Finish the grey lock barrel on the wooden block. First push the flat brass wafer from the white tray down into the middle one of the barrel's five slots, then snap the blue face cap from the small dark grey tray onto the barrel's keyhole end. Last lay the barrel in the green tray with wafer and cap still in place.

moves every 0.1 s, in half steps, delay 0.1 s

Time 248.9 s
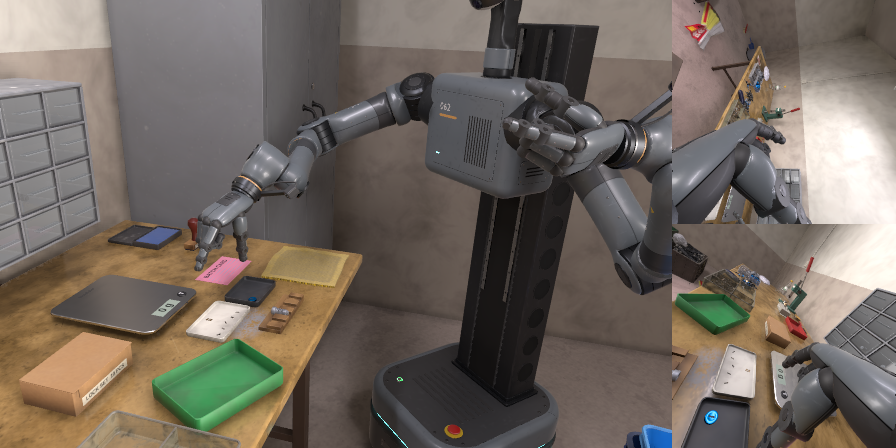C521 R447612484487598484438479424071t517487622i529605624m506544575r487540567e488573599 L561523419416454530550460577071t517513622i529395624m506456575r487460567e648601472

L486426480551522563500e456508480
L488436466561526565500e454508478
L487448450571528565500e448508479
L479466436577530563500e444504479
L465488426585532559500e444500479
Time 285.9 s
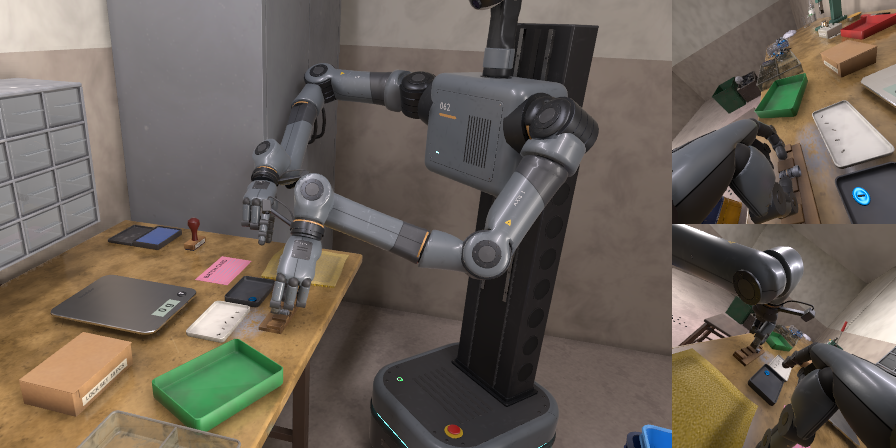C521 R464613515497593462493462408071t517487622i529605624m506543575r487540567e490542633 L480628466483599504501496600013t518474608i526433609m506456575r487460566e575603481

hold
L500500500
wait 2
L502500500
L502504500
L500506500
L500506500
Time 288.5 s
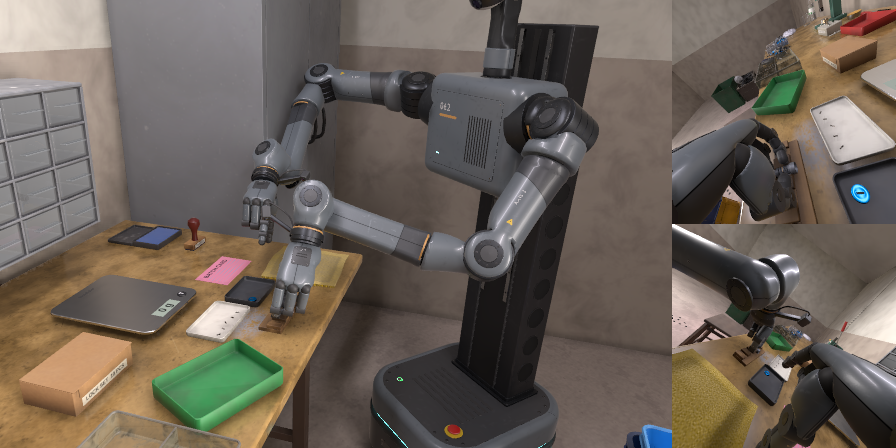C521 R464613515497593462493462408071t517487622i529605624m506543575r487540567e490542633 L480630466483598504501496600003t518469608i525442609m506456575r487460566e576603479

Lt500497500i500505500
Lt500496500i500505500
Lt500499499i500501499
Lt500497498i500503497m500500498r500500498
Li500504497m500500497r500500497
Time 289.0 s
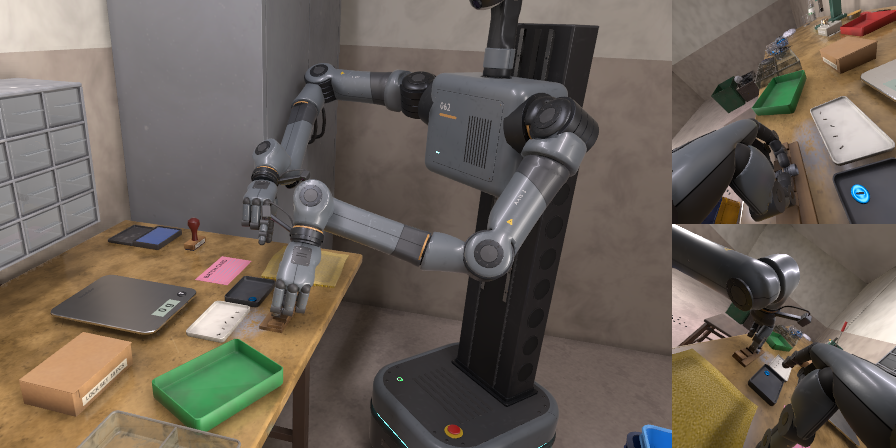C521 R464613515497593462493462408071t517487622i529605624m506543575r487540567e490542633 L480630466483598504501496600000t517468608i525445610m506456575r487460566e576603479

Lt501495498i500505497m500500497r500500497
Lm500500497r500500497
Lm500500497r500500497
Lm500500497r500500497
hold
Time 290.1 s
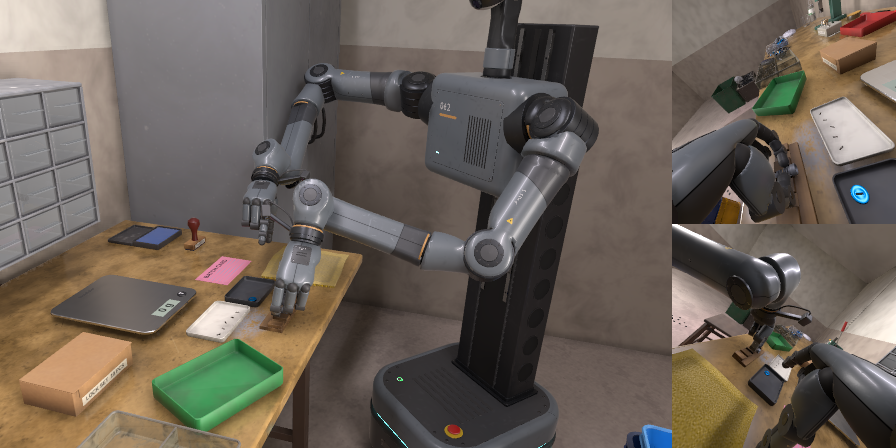C521 R464613515497593462493462408071t517487622i529605624m506543575r487540567e490542633 L479630466483598504501496600001t517468608i525445609m506456566r487458559e576602477

L486502502
L488502502
L494504502
Lt501497499i500503499
L500502500t500499500i500501500
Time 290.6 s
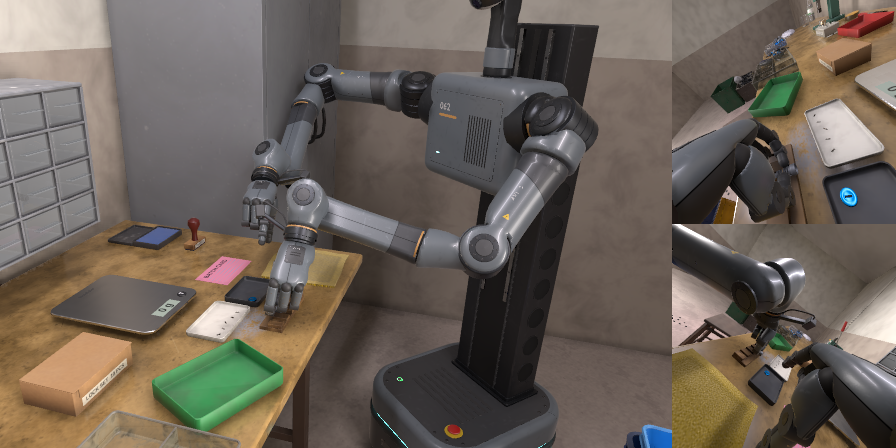C521 R464613515497593462493462408071t517487622i529605624m506543575r487540567e490542633 L477630467483599504501496600001t517468608i525445609m506456565r487458558e573600477

Lt500501500i500499500
Lt500502500i500498500
Lt500503500i500497500
Lt500504500i500497500
Lt500507500i501492499m500500503r500501502
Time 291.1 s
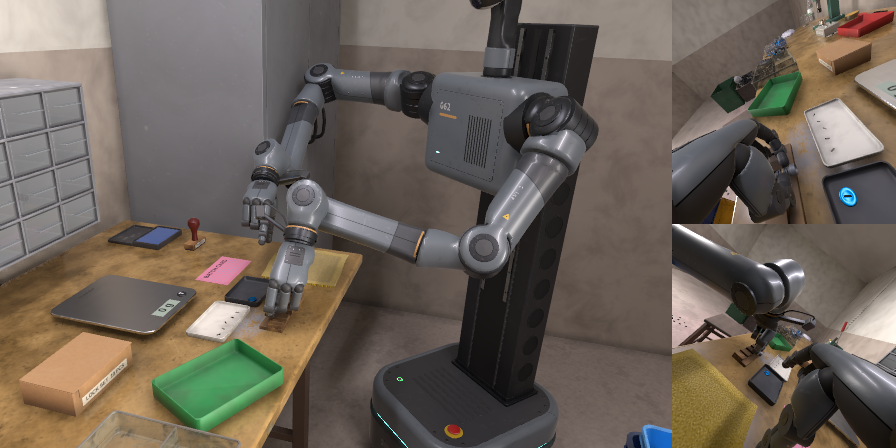C521 R464613515497593462493462408071t517487622i529605624m506543575r487540567e490542633 L476631467483598504501496600003t517469608i525443609m506456565r487458558e573600477

Lm500500506r500501505
Lt500503500m500500506r500501506
Lt500498500i500499500m500500506r500501505
Lt500497500m500500504r500501503
L498502500t500497500m500500503r500500502
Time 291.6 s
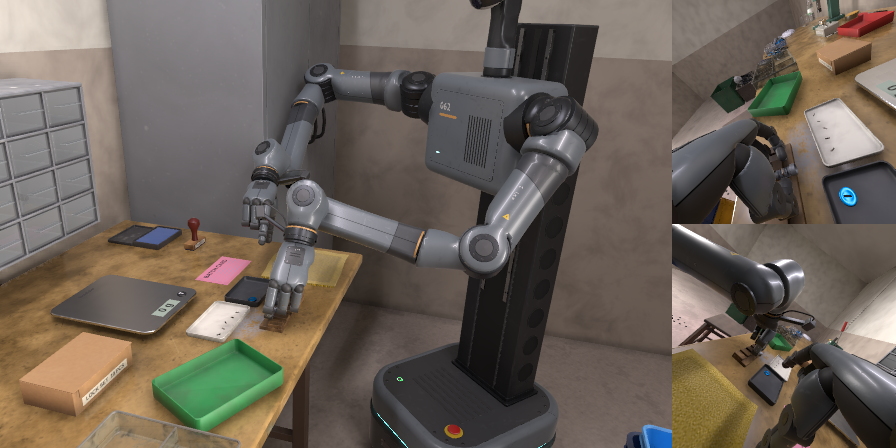C521 R464613515497593462493462408071t517487622i529605624m506543575r487540567e490542633 L476631467483598504501496600012t517474608i526436608m506456572r487459564e573600477

L498504500
L498508500r500500501
L500508500
Lt500501500
Lt500499499i500502499m500500499r500500499
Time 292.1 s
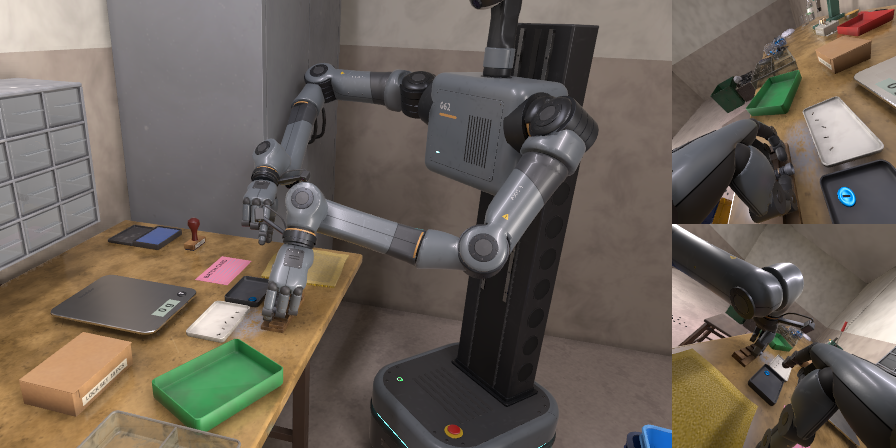C521 R464613515497593462493462408071t517487622i529605624m506543575r487540567e490542633 L476632467483598504501496600009t518471608i526436609m506456574r487460567e573600477

Lt499500500i500500501m500500501r500500501
Lm500500501r500500501
Lt500500501i500499501
hold
Lr500500499
Lt500496500i499505500
hold
Li500505500
Lt500497500i499506500
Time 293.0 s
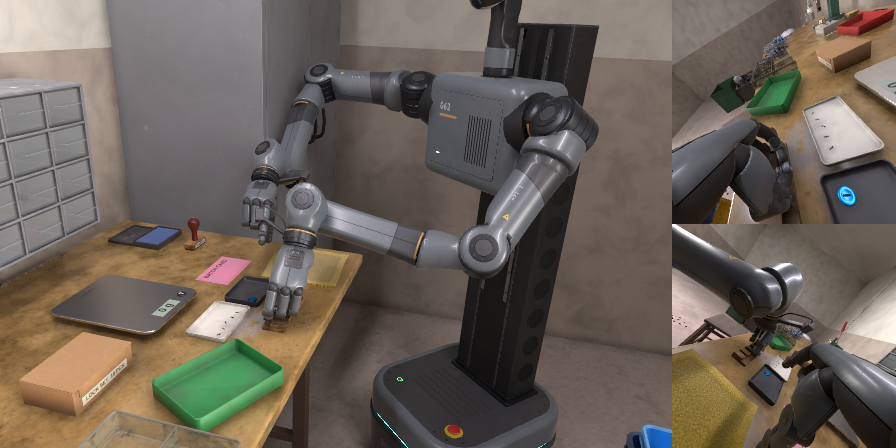C521 R464613515497593462493462408071t517487622i529605624m506543575r487540567e490542633 L476632467483598504501496600004t517469608i525440609m506456575r487460566e573600477

Lt500501499i500502499
Lt501497498i500504497m500500498r500500498
Lt501493496i499506495m500500497r500500497
Lt501495497i500504497m500500497r500500497
Lt501497499i500503499m500500497r500500497
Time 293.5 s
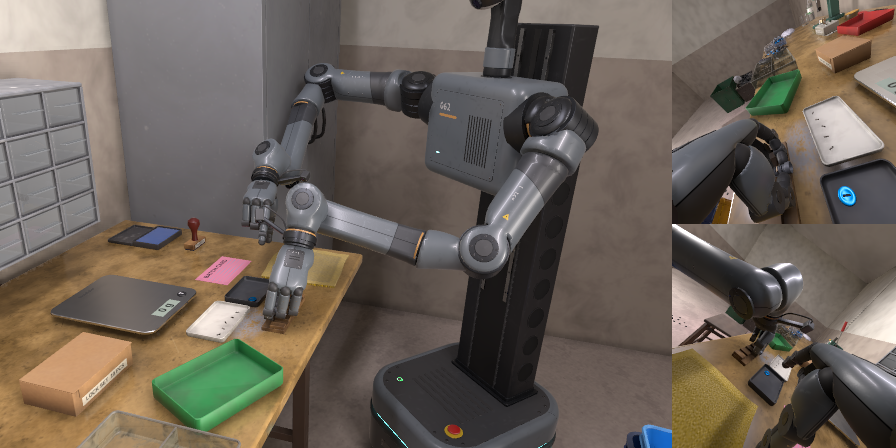C521 R464613515497593462493462408071t517487622i529605624m506543575r487540567e490542633 L476632467483598504501496600001t517467607i525444608m506456573r487460565e573600477

Li500503500m500500497r500500497
Lm500500497r500500497
Lm500500497r500500497
Lt501496499i500504498m500500497
hold
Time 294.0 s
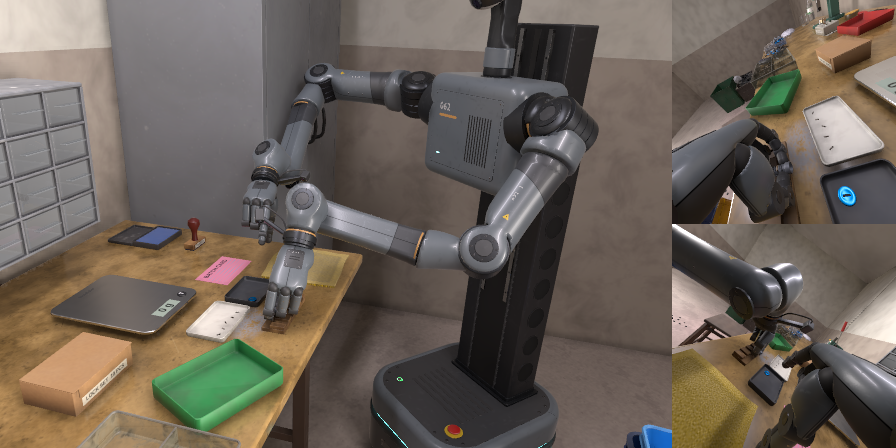C521 R464613515497593462493462408071t517487622i529605624m506543575r487540567e490542633 L476632467483598504501496600001t517467607i525443609m506456569r487460560e573600477

Lm500500497r500499499
hold
hold
Lm500499499r500499499
hold
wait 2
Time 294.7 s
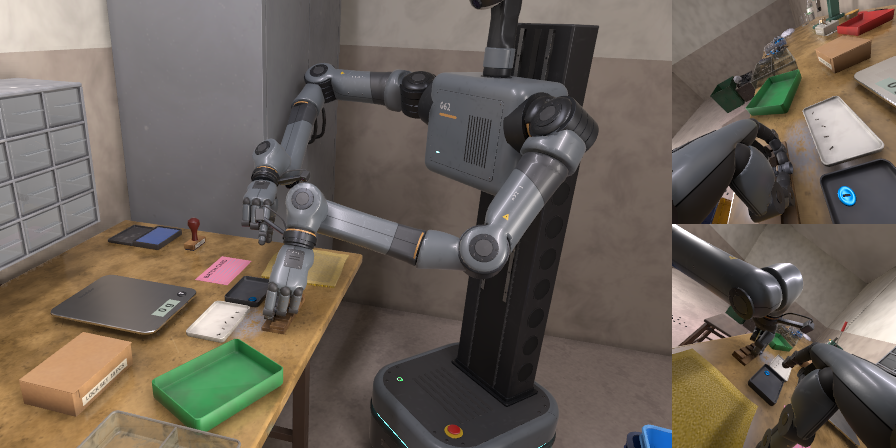C521 R464613515497593462493462408071t517487622i529605624m506543575r487540567e490542633 L476632467483598504501496600001t517467607i525444609m506455564r487458557e573600477

hold
hold
hold
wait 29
Rt500504501i500496501 L500488500
Rt499507502i499493501 L500476500
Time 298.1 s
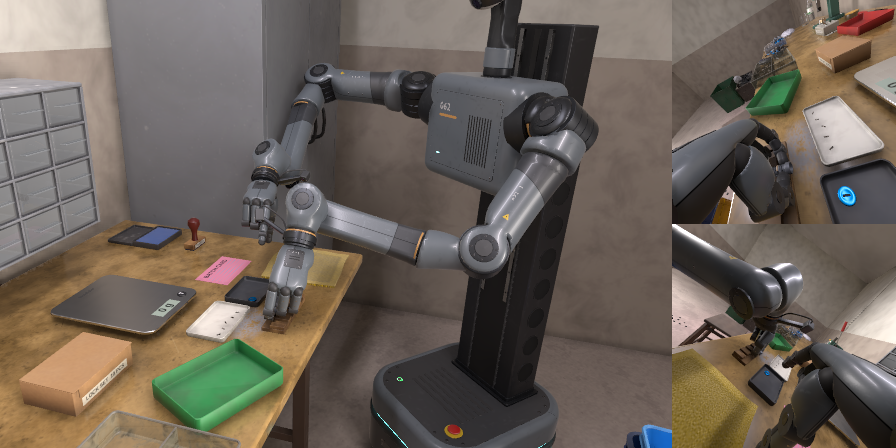C521 R464613515497593462493462408071t517487622i529605624m506543575r487540567e490542633 L476632467483598504501496600001t517467607i525444609m506455564r487458557e573600477

Rt500510503i500494502r500500499 L498468498504502506500
Rt500510502i500494502m500500497r500500497 L498462494510504510500
Rt500505500i500496500m500501500r500499500 L496460490516506518500
R500500496i500495499m500500501r500500501 L492460486520508524500
R500500480506494500500t500501499i500494498 L492462486520510526500
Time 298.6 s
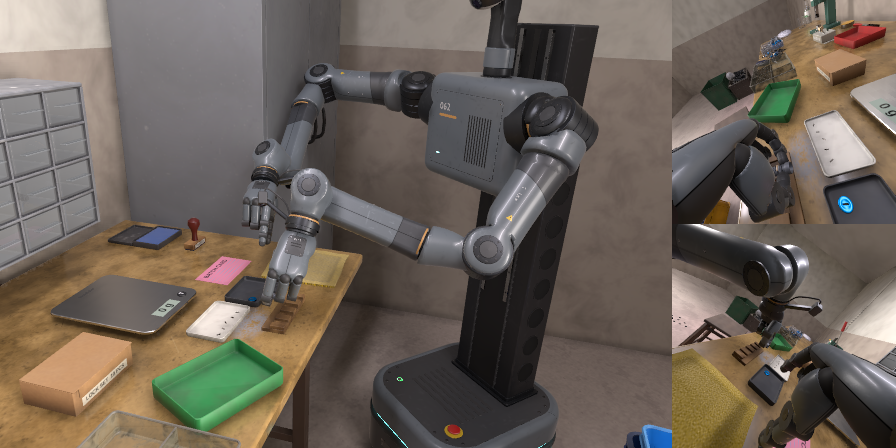C521 R464613515497593462493462408054t517499624i528595626m506544573r487540565e490542633 L475623466475596512505489599001t517467607i525444609m506455564r487458557e575600476

R500500460514488502500t500503499i500498499 L492462486522510528500e528508484
R497500442520482502500t500505500i500495500 L492466484522510528500
R497500430522478502500t500507500i500494500 L490466484522510528500
R495498428524478504500t500506500 L490466484522510528500
R495498428526478504500t500507500i500495500 L492466488522510526500
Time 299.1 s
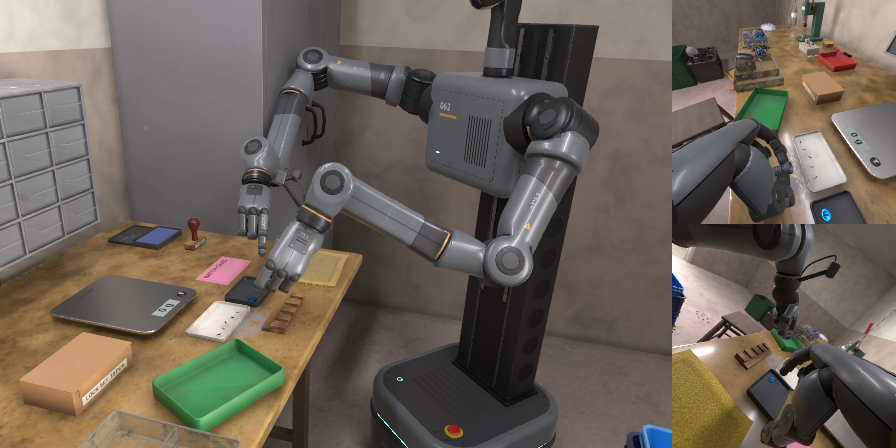C521 R464614503501597475506475403045t517504623i527587625m506543575r487540567e484529611 L472613462454582534519471594001t517467607i525444609m506455564r487458557e582603472

R495500424526476504500i500494500 L492466490524510528500
R495504424524478504500t499506500i499492500e523494370 L494470492524510528500
R497516434518482504500t500510500i500495500e517528402 L494470494522510528500
R495528448512488502500t500509500i499494500e511550434 L494472496522510526500
R496530464t500508500e504552464 L494470500522510528500
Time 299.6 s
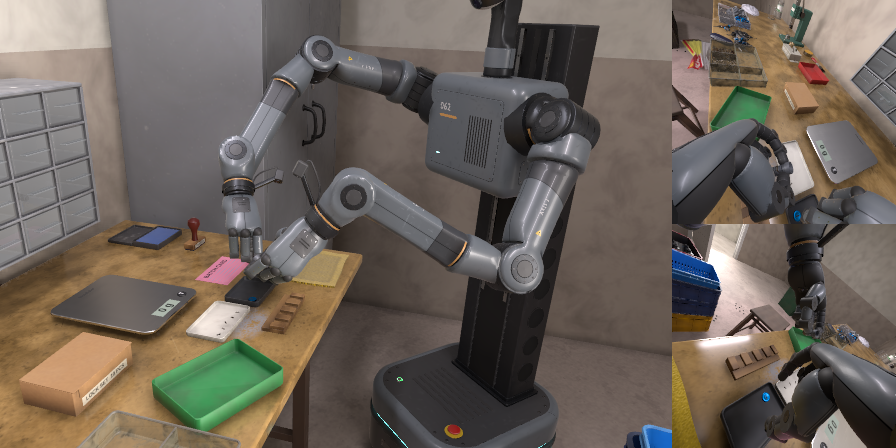C521 R463616484501600497526497404030t517514623i526578625m506543575r487540567e488524576 L469603460440558555537459583001t517467607i525444609m506455564r487458557e587606473

R498524480t500508500i499493500e498540488 L494472500522510528500
R500514492t500508500i499490500 L494472498522510528500
Rt500501500i500496500m500500499r500500499 L496472498522510526500
Rt500499500i500499500m500501500r500499500 L496474500522510526500
Rt500503500i500496500r500500501 L494474500522510528500
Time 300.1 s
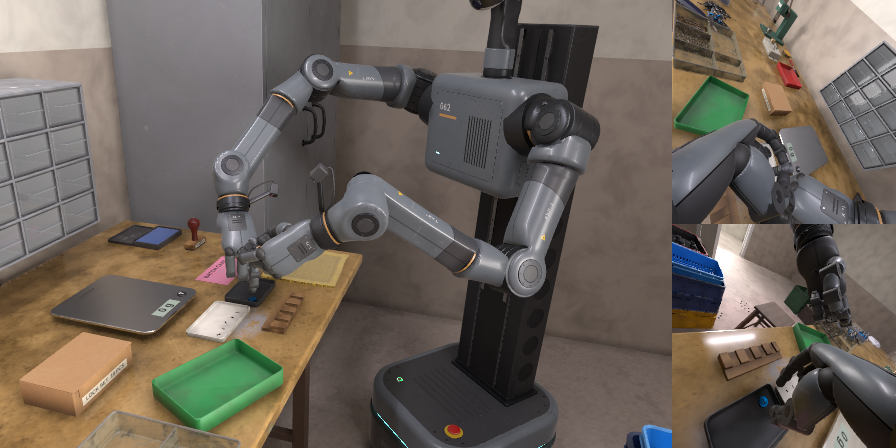C521 R462621479501600500528500404013t517526624i525567625m506544575r487540567e488532571 L467594461435528571556454569001t517467607i525444609m506455564r487458557e589608476

Rm500500501r500500501 L492472500522510528500
Rt500505500i500495500 L492472502522510526500e504496494
Rt500501500i500499500 L494472502522510526500e510494482
R500500500t500504499i499495499m500500499r500500498 L494474500522508526500t500496499i499505498e500496492
Rt500502500i500499500r500500499 L494476498520508524500t501495498i500506497r500499499
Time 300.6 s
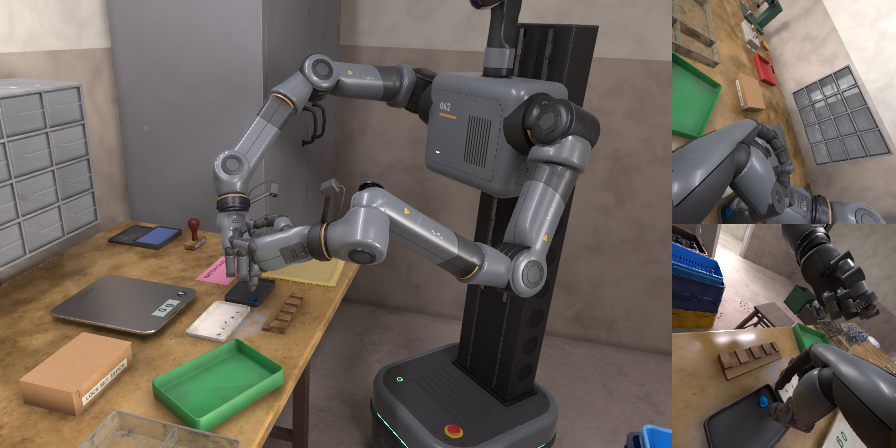C521 R462621479501600500528499404008t517529624i525563625m506544575r487540567e488532571 L465585461439495579573458553001t517467607i525444609m506455564r487458557e590608475

Rt500502500i500498500 L494480500516508520500t501496499i500504498
Rt500505499i499495499m500500498r500500498 L496486502512506514500
Rt500501500i500501500m500500501r500500501 L498492502508502510500e500498496
Rt500499500m500500501 L500496500
Ri500503501
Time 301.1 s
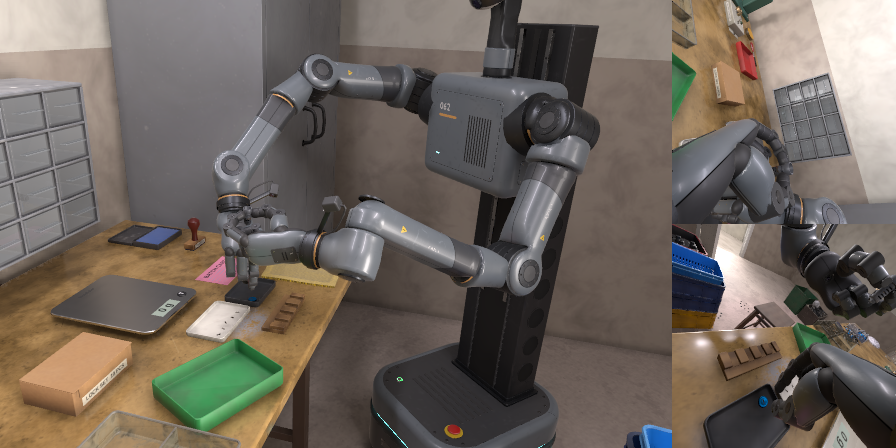C521 R462621479501600500528499404001t517533623i525558624m506544574r487540565e488532571 L464580461447473580583464543001t516467607i525444609m506455564r486457557e588607476

hold
hold
hold
R504510504
R508520506
R508520506e494516510
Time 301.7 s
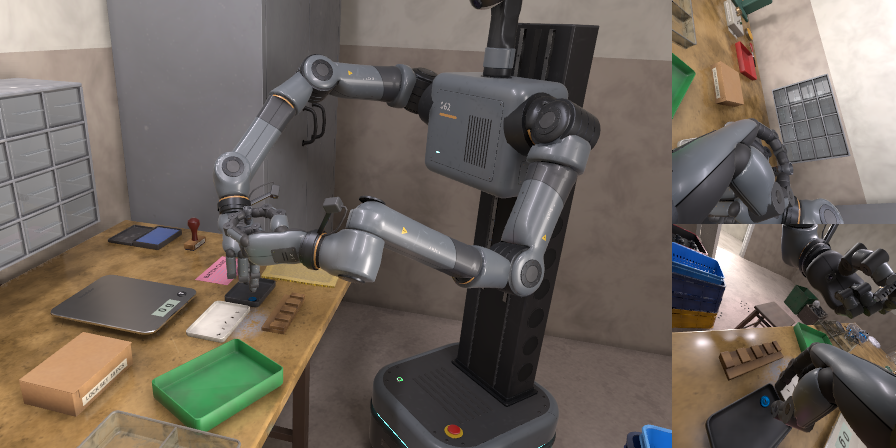C521 R463623480501600500528500404005t517531623i525561625m506544575r487540567e488533571 L464580461446473580583464543001t516467607i525444609m506455564r486457557e588607475

R504512504e494516510
R502506502
R502502500
hold
hold
hold
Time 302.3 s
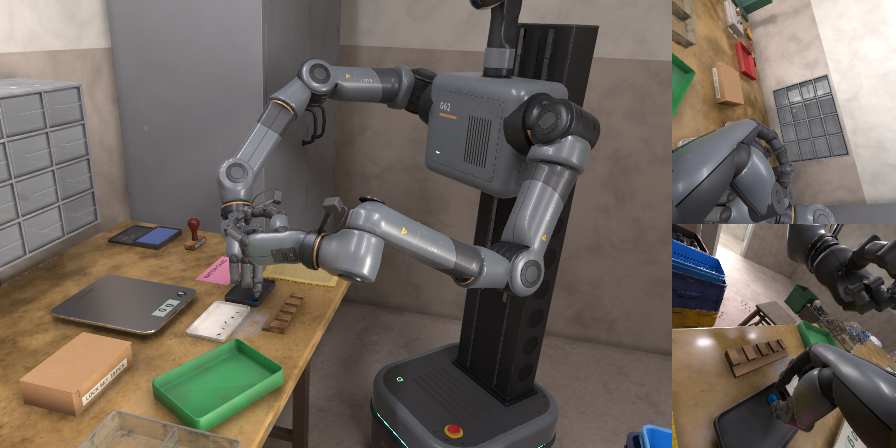C521 R464625480501600500528499404005t517531623i525561625m506544575r487540567e487535572 L464580461446473580583464543001t516467607i525444609m506455564r486457557e588607475

R500502500
R500504500
R500506500
R500506500
R502506500
R502506500
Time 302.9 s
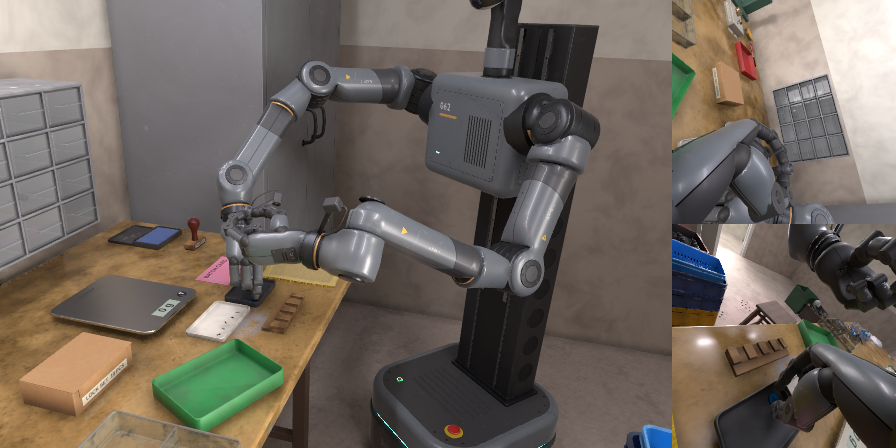C521 R463626480501600500528499404005t517531623i525561625m506544575r487540567e487536572 L464580461446473580583464543001t516467607i525444609m506455564r486457557e588607475

R500506500
R500506500
R500506500
R500506500
R500506500
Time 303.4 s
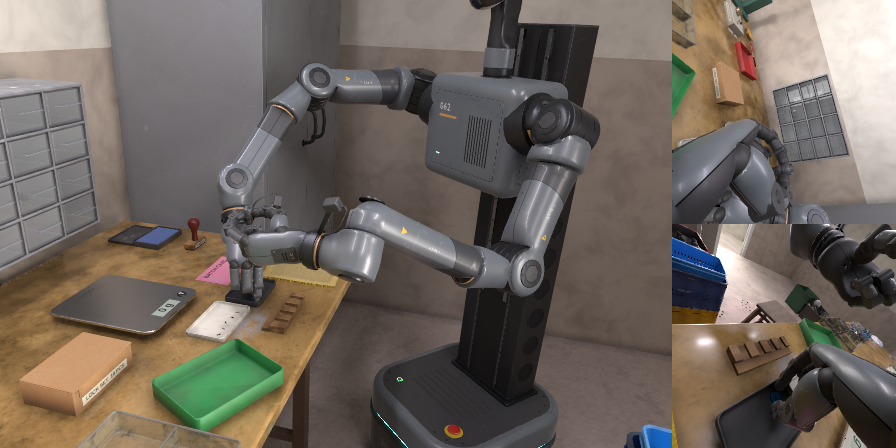C521 R464628480501600500528499404005t517531623i525561625m506544575r487540567e487538572 L464580461446473580583464543001t516467607i525444609m506455564r486457557e588607475

R500504500
R500500500
Ri500501500
hold
hold
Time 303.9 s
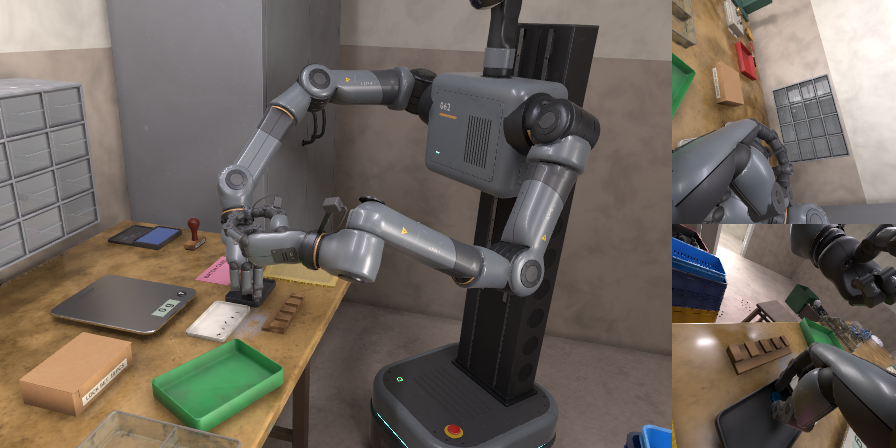C521 R464628480501600499528499404005t517531623i525561625m506544575r487540567e487538572 L464580461446473580583464543001t516467607i525444609m506455564r486457557e588607475

hold
Ri500501500
Ri500499500
R500500502
Rt500504499i499495498m500500498r500500498
Rt500507498i499492497m500500497r500500497
Rm500500497r500500497
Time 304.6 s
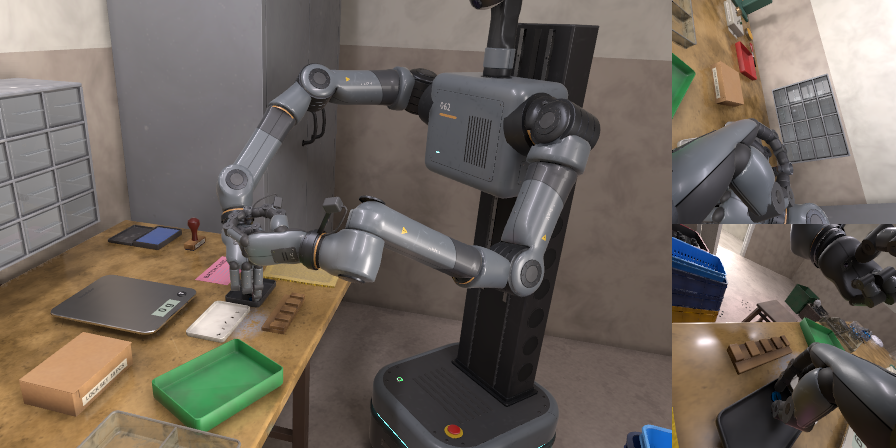C521 R464628480501600500528499404002t517533623i524558624m506544574r487540566e487538572 L464580461446473580583464543001t516467607i525444609m506455564r486457557e588607475

R500500500i500497499m500500497r500500497
Rt500497502i500505503m500500503r500500503
R500502500t500496502i500505502m500500503r500500503
Rt501502500i500498499m500499500r500501500
Rt500498501i500501500m500500501r500500501
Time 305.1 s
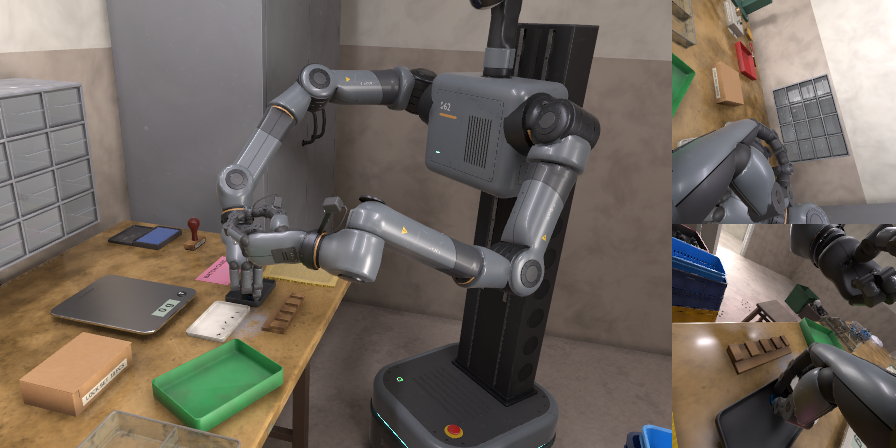C521 R463628480500600499528499404000t517536623i524558624m506544574r487540566e487538572 L464579461446473580583464543001t516467607i525444609m506455564r486457557e588607475

hold
R502504500t499498501
Rt500503499i500497499m500500499r500500499
Rt501505499i500494498m500500497r500500497
R500502500
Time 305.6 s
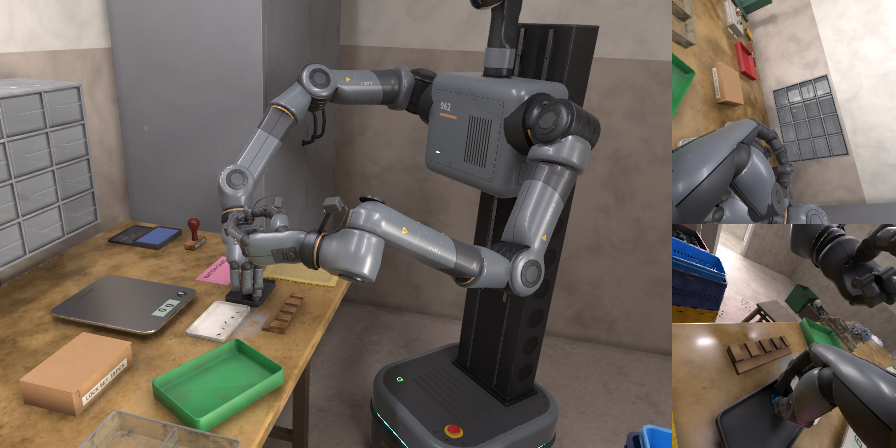C521 R464628480500600500528499404000t517538622i524556624m506544574r487540566e487538572 L464579461446473580583464543001t516467607i525444609m506455564r486457557e588607475

R500502500m500500497r500500497
Rt500502499m500500497r500500497
Rt500501500m500500497r500500497
Rt500502499m500500497r500500497
Rm500500497r500500497
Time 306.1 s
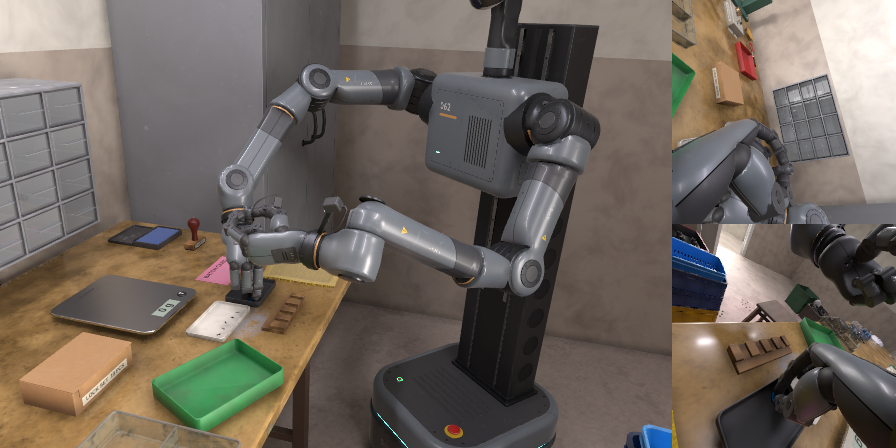C521 R464628480500600500528499404000t517540622i524554623m506544569r487540561e487538572 L464579461446473580583464543001t516467607i525444609m506455564r486457557e588607475

Rm500500497
Rm500500497r500501498
hold
Rm500501498r500501499
Rr500501499
R500500500r500501499
R500494500r500501499
